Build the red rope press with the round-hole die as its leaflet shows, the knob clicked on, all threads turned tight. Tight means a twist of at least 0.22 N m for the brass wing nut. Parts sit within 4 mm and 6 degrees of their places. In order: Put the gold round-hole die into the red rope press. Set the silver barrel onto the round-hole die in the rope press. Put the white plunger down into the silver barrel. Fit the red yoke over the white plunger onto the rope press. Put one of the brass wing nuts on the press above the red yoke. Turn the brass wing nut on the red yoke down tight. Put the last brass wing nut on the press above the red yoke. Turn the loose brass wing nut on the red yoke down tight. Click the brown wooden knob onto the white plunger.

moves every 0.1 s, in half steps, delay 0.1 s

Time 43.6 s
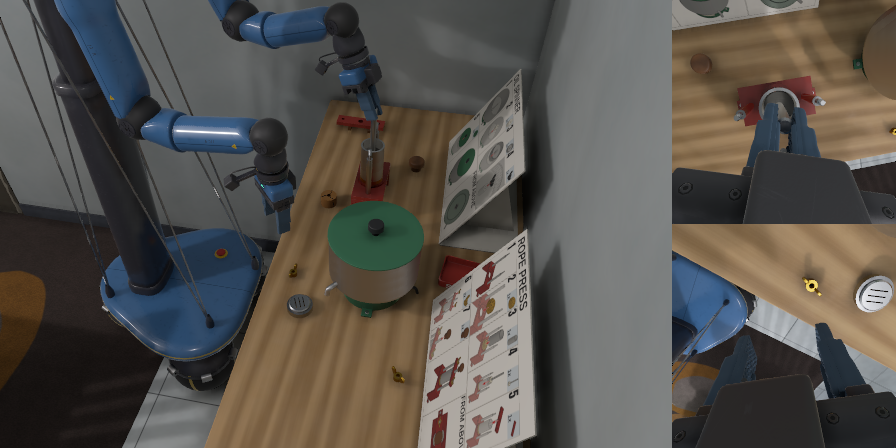C546 R468738485500600500551500414058e393690516 L523707540534592480450500414013e438675598

L496536502
L496526502
L496514502
hold
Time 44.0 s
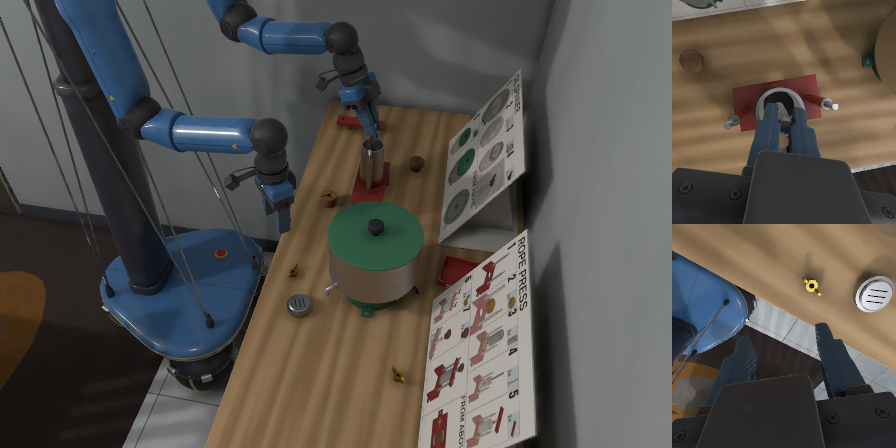C546 R468738485500600500551500414058e393690516 L523718540534592480450500414013e437676599

hold
L497504500501500501527
hold
L496504502
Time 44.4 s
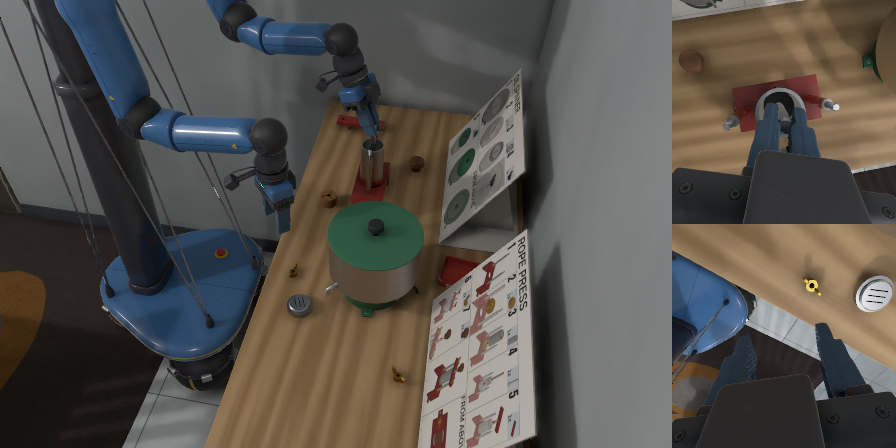C546 R468738485500600500551500414058e393690516 L523718540534592481450500414013e437676599

hold
hold
hold
R497500500
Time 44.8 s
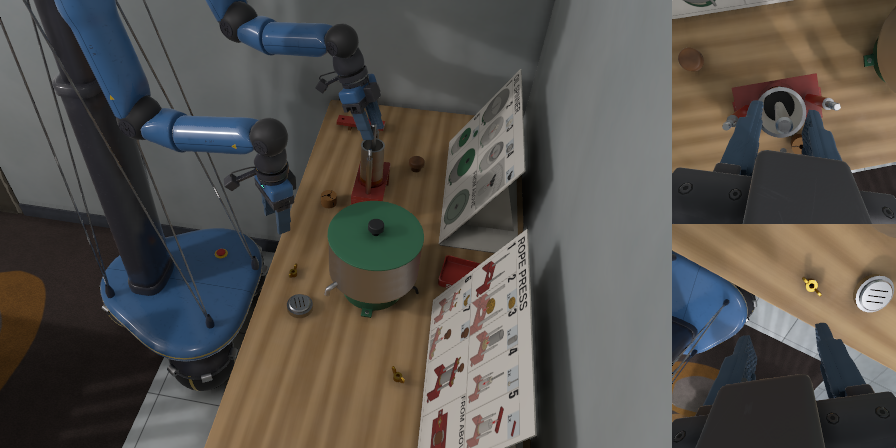C546 R468738485500600500551500414058e393690516 L523719540534592481450500414040e437676599

hold
L495490503
L489474506
L481458515500500500516
L474446525
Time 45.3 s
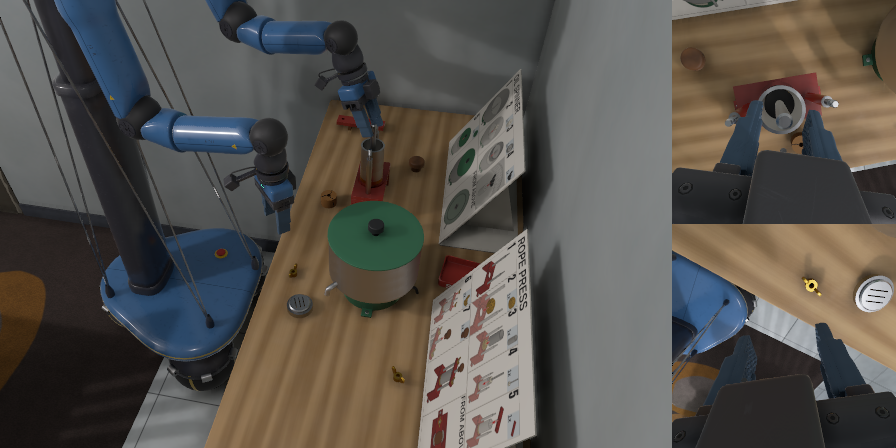C546 R468738484500600500551500414058e393690516 L523716541534592481450500414040e437677599

L472458550502496504500
L476492581505492510500
L484524601506490514500
L489546608508488515500
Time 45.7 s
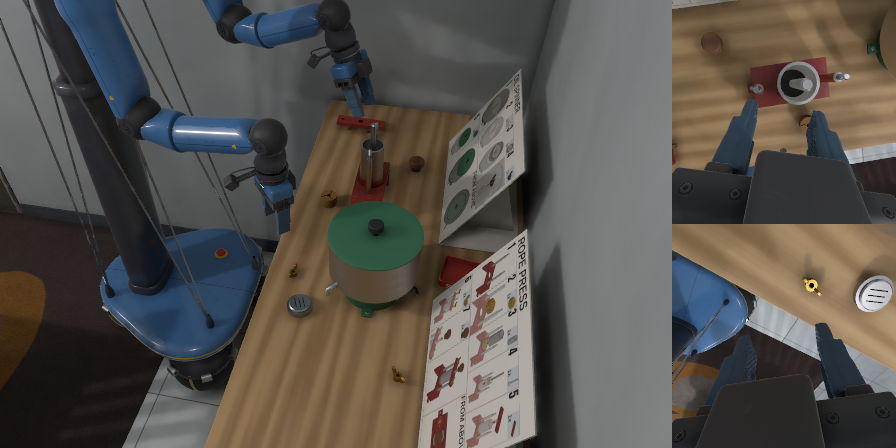C546 R468738484500600500551500414058e393690516 L517708552531593483452500412055e434680604

L492558605506488514500
L496564601506488514500
L497568599506488514500
L495570598506488511500
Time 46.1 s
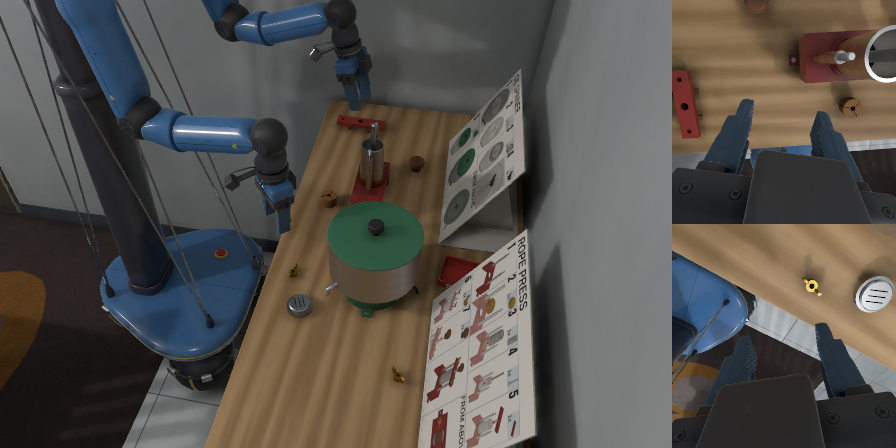C546 R468738485500600500551500414058e393690516 L516720575522597490460499408056e430683613

L495570598506488511500
L495568598505488512500
L497566596505488512500
L497568596506490514500
